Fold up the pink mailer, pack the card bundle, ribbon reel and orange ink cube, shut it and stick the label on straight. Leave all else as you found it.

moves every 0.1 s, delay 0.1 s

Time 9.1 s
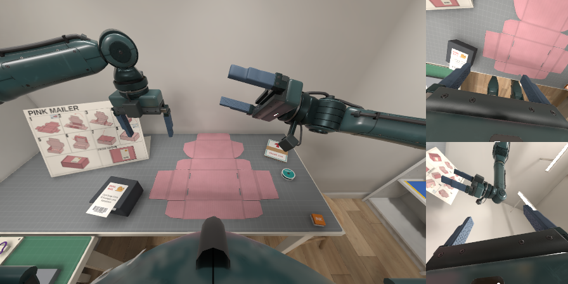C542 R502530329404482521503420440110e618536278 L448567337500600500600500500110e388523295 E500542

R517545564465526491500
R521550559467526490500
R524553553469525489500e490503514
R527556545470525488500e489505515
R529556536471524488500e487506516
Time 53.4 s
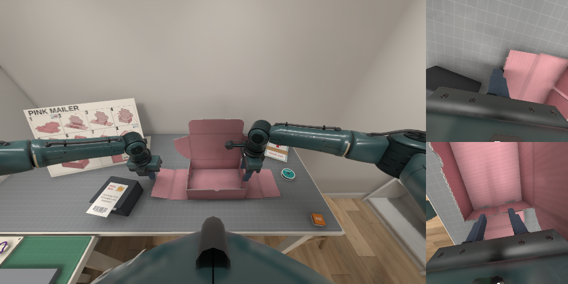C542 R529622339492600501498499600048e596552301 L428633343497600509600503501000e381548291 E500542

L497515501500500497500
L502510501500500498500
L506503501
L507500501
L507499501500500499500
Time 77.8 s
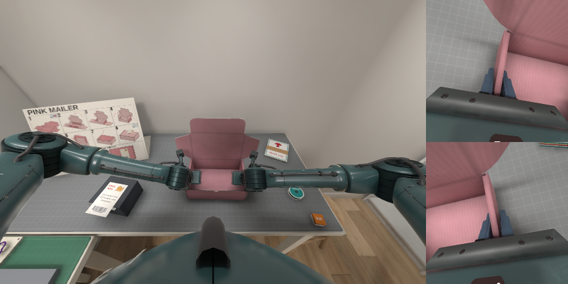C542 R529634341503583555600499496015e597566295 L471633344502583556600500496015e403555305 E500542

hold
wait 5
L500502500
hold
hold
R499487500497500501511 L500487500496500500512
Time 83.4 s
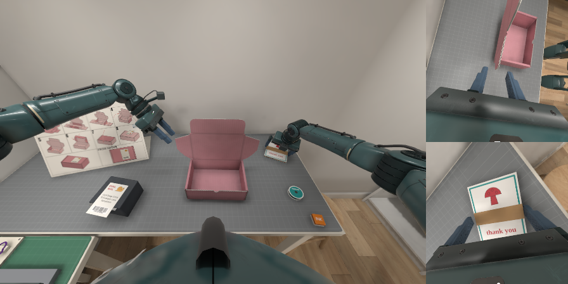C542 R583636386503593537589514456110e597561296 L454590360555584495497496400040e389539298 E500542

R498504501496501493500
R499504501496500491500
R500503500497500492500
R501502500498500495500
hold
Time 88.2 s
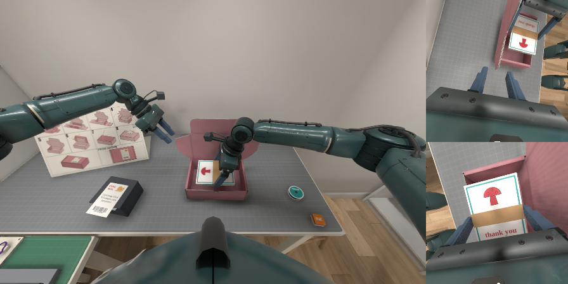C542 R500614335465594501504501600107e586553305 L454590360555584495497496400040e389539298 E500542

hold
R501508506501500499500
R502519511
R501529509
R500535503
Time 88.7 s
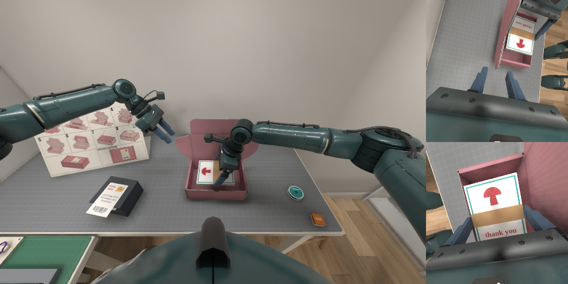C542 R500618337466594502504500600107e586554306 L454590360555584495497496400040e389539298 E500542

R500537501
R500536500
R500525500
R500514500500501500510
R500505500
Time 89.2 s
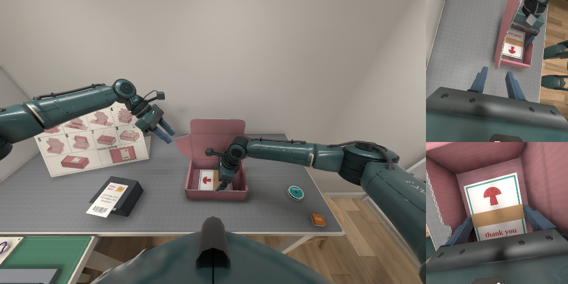C542 R500636338466594502504500600107e582564304 L454590360555584495497496400040e389539298 E500542

R500499500500500500500
R500482500e503488503
R501464500e507479504
R501455500e507477504
R502457498500501500497e508479502
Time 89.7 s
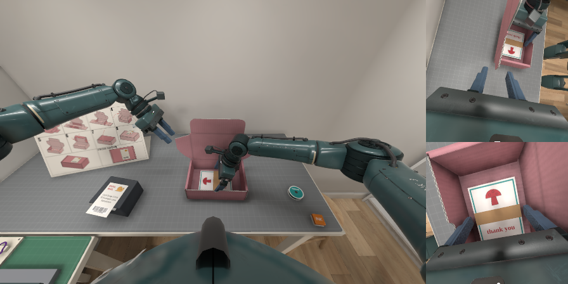C542 R500627338466594502504500600110e585557305 L454590360555584495497496400040e389539298 E500542

R512469491499507499500
R524482485498514498500
R529491485497518498500
R529494489497519499496
R528497493497520499500
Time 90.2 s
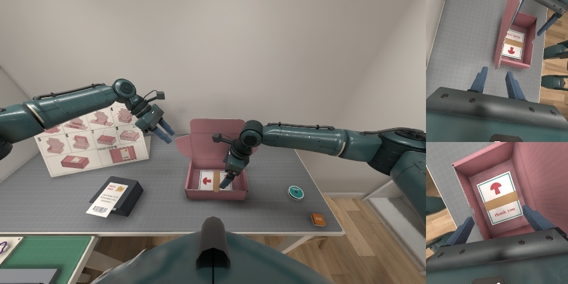C542 R510614333469595506524502597103e596551300 L454590360555584495497496400040e389539298 E500542

R529499496497520498500
R530500497497519498500
R530500498497519498496
R529501498497519498500
R530501499497520498500
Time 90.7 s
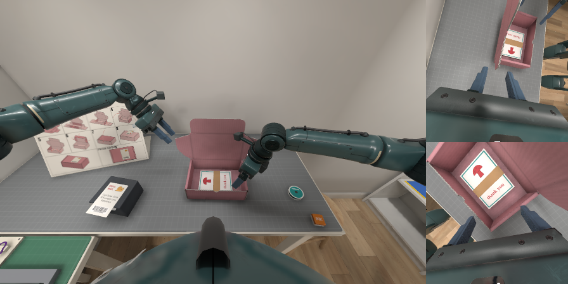C542 R524614331475596511554505584099e605550294 L454590360555584495497496400040e389539298 E500542

R531501498497520498500e517493484
R530500498497520498495
R530501498497519498500
R530503498497519498500
R530504498497519498500
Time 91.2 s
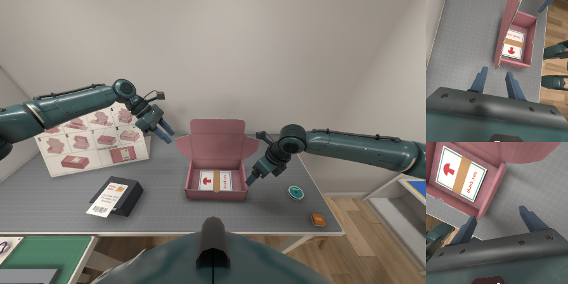C542 R541614329483598514583506556094e614548283 L454590360555584495497496400040e389539298 E500542

R530504498498520498496
R530505498498520499500
R529506498497519499500
R530507498497519498500
R529507497497520498496
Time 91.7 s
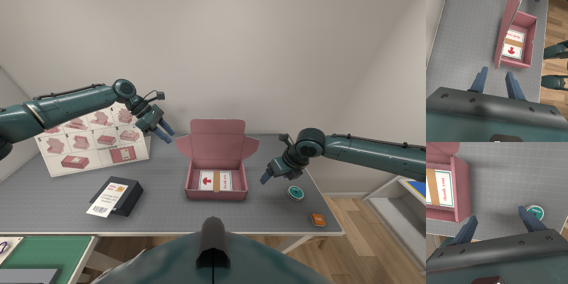C542 R557617328491599513597506523090e620548275 L454590360555584495497496400040e389539298 E500542

R529507497497520498500
R529506497497519498500
R530507498498519498500
R530507497498519498500
R532508497497518498500
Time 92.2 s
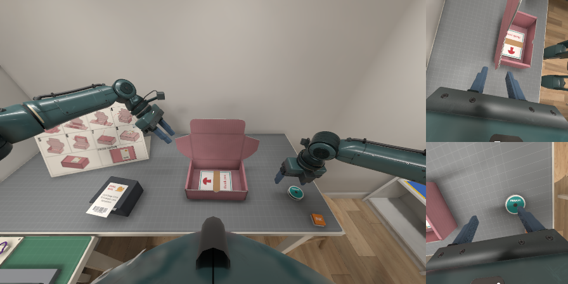C542 R571620327498599511600503491086e623548269 L454590360555584495497496400040e389539298 E500542

R531508497498516498497
R521505498499510499497
R508501499500503500497
R500500500500500500500
hold
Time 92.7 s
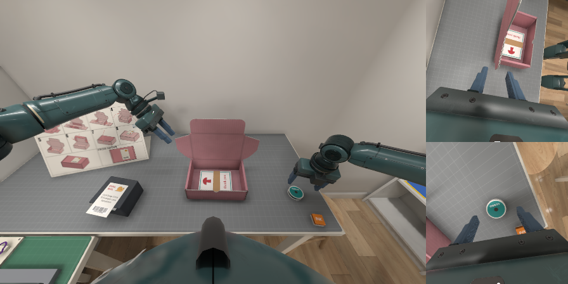C542 R583623325503600508595500469083e625547264 L454590360555584495497496400040e389539298 E500542

hold
hold
R498513499e498500505
R496526498500500500497
R496529499 L500500500
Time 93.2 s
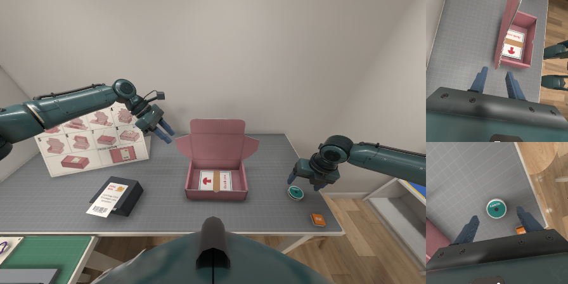C542 R582625325503600508595500469083e625547265 L454590360555584495497496400040e389539298 E500542

R497525499500500500494
R499520499
R500516499
R500509500
hold
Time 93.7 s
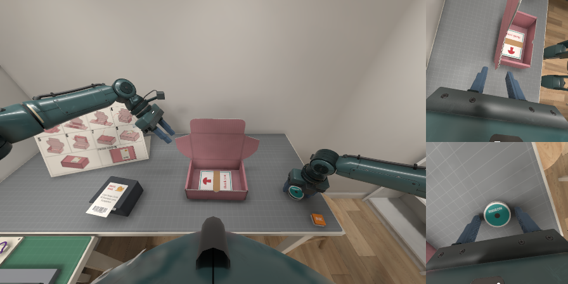C542 R581637324503600508595499469076e623551268 L454590360555584495497496400040e389539298 E500542

hold
R500499500500500500475
hold
hold
hold
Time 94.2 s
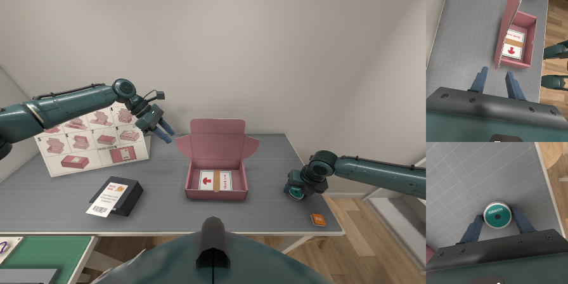C542 R581638325503600508595500469061e623551268 L454590360555584495497496400040e389539298 E500542

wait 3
R500500500500500500495
R500497500
R495479500
R488462502
R473461504
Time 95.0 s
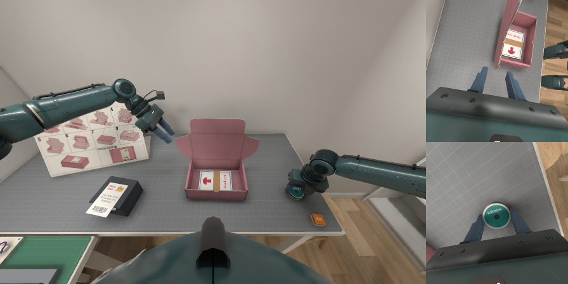C542 R580634325503600508595500469055e623550268 L454590360555584494497496400040e389539298 E500542

R460471506
R451481508e482501533
R449486508e478501536
R448487508e474501537
R448488508e471503536
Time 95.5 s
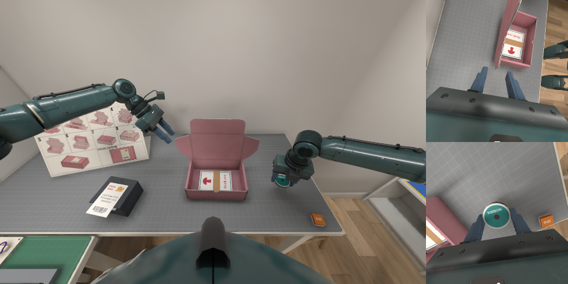C542 R560620328503600508595499469055e617549280 L454590360555584495497496400040e389539298 E500542

R448489509e468503535
R448490508e466502533
R447492509e461503532
R447495509e458502530
R447499508
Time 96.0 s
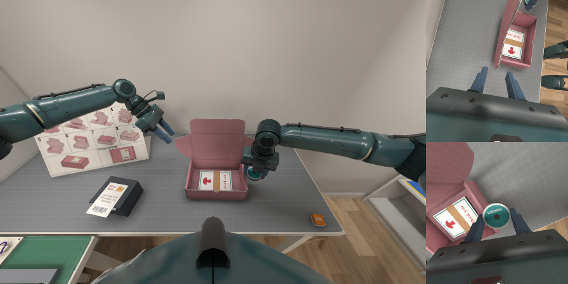C542 R530614334503600508595500469055e594551302 L454590360555584495497496400040e389539298 E500542

R447500508
R447500508
R447500509
R447500509
R450499508e453500509
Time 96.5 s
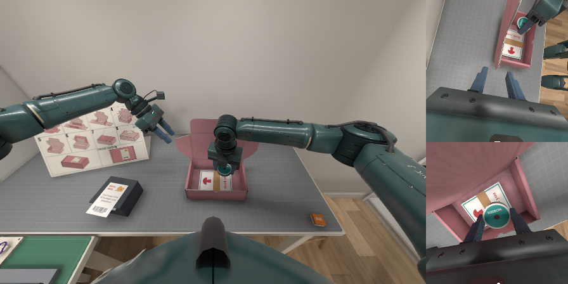C542 R505614338503600507595499469055e574553310 L454590360555584495497496400040e389539298 E500542

R469499505e470497505
R489499502
R500500500
hold
hold
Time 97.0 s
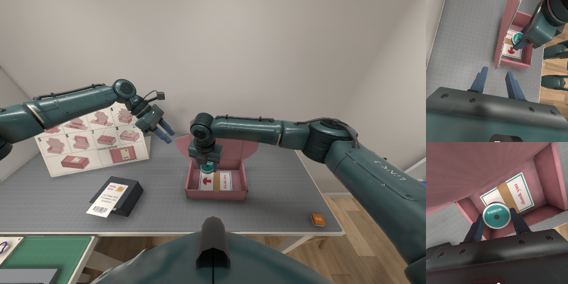C542 R491614340503600508595500469055e560553313 L454590360555584495497496400040e388539298 E500542

hold
R501509503
R501519506501499500500
R500527504
R500530502
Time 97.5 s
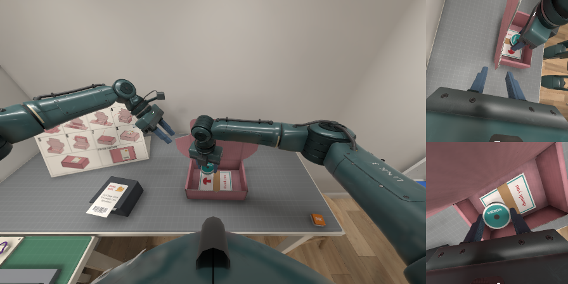C542 R491618341503600508595500469055e560555313 L454590360555584495497496400040e389539298 E500542

R500532500
R500530501
R500522500
R500513500500500500513
hold
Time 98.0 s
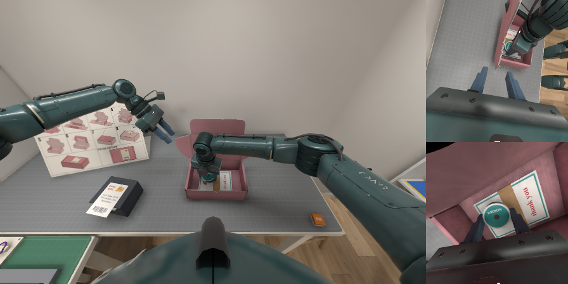C542 R491634341503600508595500470055e558563311 L454590360555584495497496400040e389539298 E500542

R500501500
hold
R500497500
R500484500e503489503
R500470500e505482505
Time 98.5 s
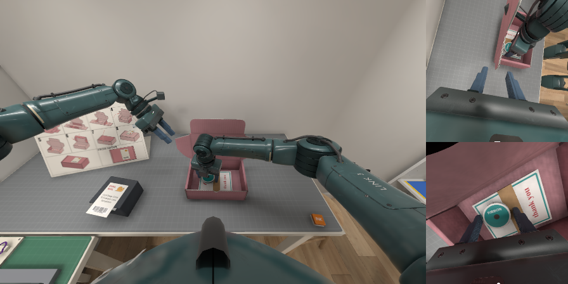C542 R491633341503600508595500470068e558562311 L454590360555584495497496400040e389539298 E500542

R500463500e505480505
R503464497
R515472485
R528482473500499500500
R539491470500498500500
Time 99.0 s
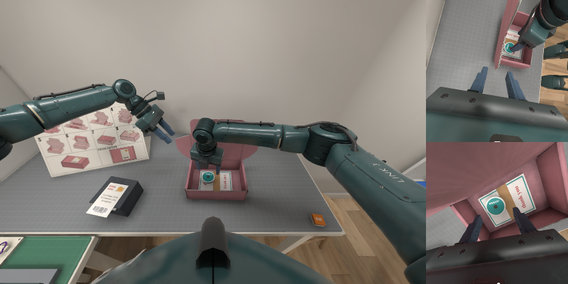C542 R495617337503600509595500470068e568554312 L454590360555583494497496400040e389539298 E500542

R544495474500497500500
R547499478499497500500e548495484
R549500481499497500497e549494480
R549501482499498500500e546494477
R549501482499498499500
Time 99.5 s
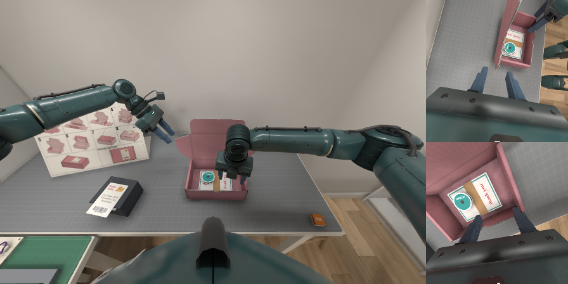C542 R516614326502600509597501474068e588552305 L454590360555584494497496400040e389539298 E500542

R549501482499497499500
R549502482499497500500
R549503482500497500500
R548504483
R547507483500498499500
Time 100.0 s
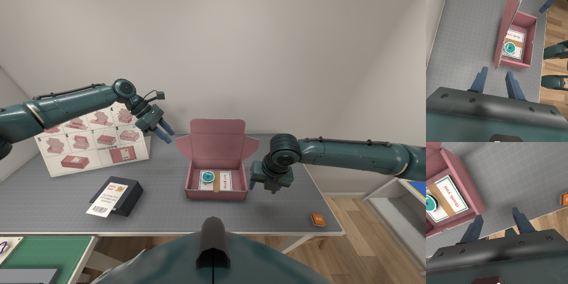C542 R542615316501600509598501479065e611550287 L454590360555584494497496400040e389539298 E500542

R548509482499497500497
R548509483499497500500
R548509483500497500500
R547509483
R548509482500498500500
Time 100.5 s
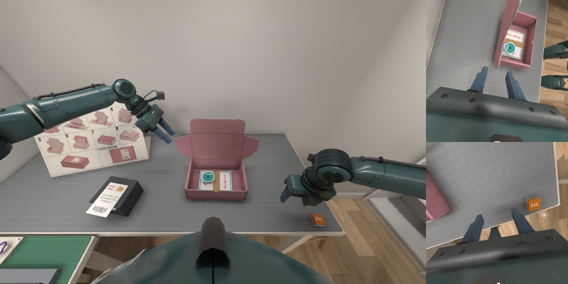C542 R567619307501600509599501484062e626546261 L454590360555584494497496400040e389539298 E500542

R549509482499498499500
R545509484500498499500
R528506490
R511502496500499500500
hold
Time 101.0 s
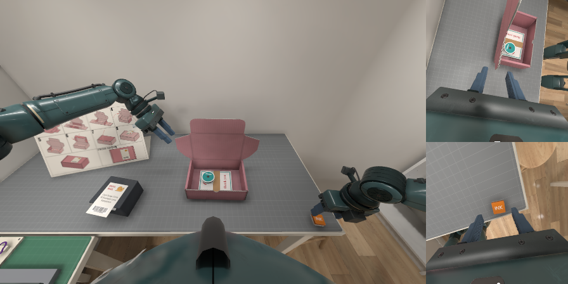C542 R589623298501600509599500487062e630540238 L454590360555584495497496400040e389539298 E500542

hold
R500513501500502500500
R501526501500502500497
R501529501499502500500
R501523501499501500495
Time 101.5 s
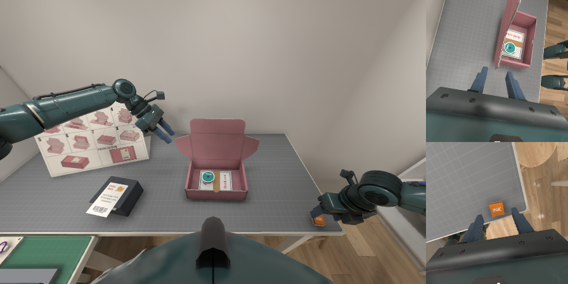C542 R590630298501600508599500486059e630542242 L454590360555584495497496400040e389539298 E500542

R501518500500501500500
R500515500
R500509500
hold
hold
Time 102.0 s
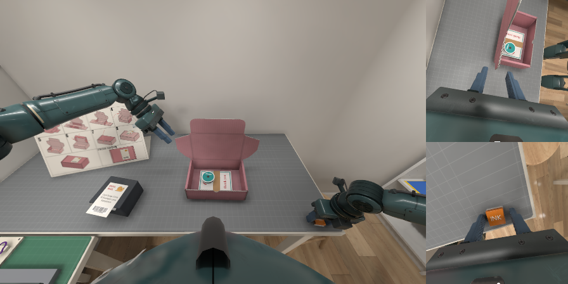C542 R590637298501600508599500485054e630544245 L454590360555584495497496400040e389539298 E500542

R500499499500500500474
hold
R500500500
hold
hold
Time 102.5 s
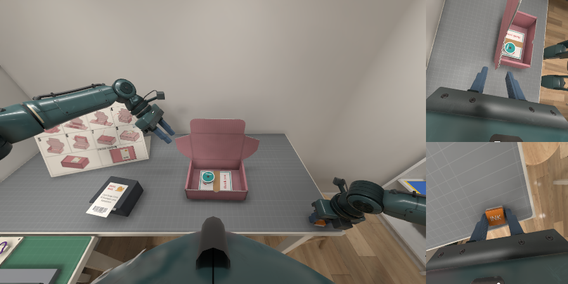C542 R590637298501600508599500485034e630544244 L454590360555584495497496400040e389539298 E500542

hold
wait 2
R499497501
R495479503
R489461505
R476461511
